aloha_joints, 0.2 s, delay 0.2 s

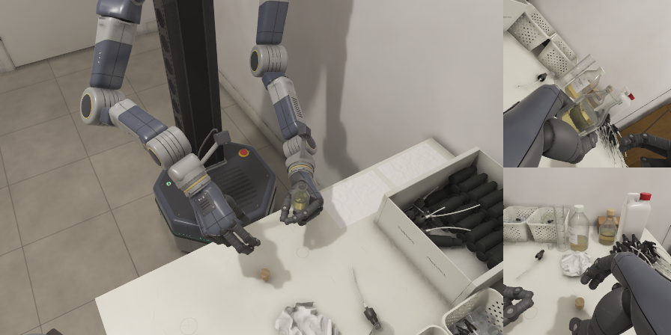R joints 46 39 -57 80 38 -46 37, 644 -200 123, 28 52 -81, 94 -30 13, 49, tips 15 15 125, 24 78 125, 7 79 125, -10 41 66, -22 39 59. L joints -35 31 27 45 120 -24 -46, 651 -108 111, 34 -94 1, -94 -34 0, 0, tips 15 -40 123, 17 -51 124, 6 -45 63, -10 -43 56, -22 -42 51. Torso joints 560. Camera 1043 -425 843, -57 33 -75, 50 87 0
[-0.607, 0.539, 0.463, 0.778, 2.086, -0.427, -0.797, 0.00, 0.015, -0.040, 0.123, 0.017, -0.051, 0.124, 0.006, -0.045, 0.063, -0.010, -0.043, 0.056, -0.022, -0.042, 0.051, 0.810, 0.678, -0.997, 1.402, 0.670, -0.809, 0.652, 0.51, 0.015, 0.015, 0.125, 0.024, 0.078, 0.125, 0.007, 0.079, 0.125, -0.010, 0.041, 0.066, -0.022, 0.039, 0.059, 0.560]

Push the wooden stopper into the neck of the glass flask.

[-0.607, 0.539, 0.462, 0.779, 2.085, -0.426, -0.796, 0.00, 0.017, -0.051, 0.119, 0.019, -0.041, 0.120, 0.006, -0.045, 0.063, -0.011, -0.043, 0.056, -0.022, -0.042, 0.051, 0.855, 0.592, -0.995, 1.148, 1.187, -0.430, 0.183, 0.51, 0.015, 0.015, 0.125, 0.024, 0.078, 0.125, 0.007, 0.079, 0.125, -0.010, 0.041, 0.066, -0.021, 0.039, 0.059, 0.560]
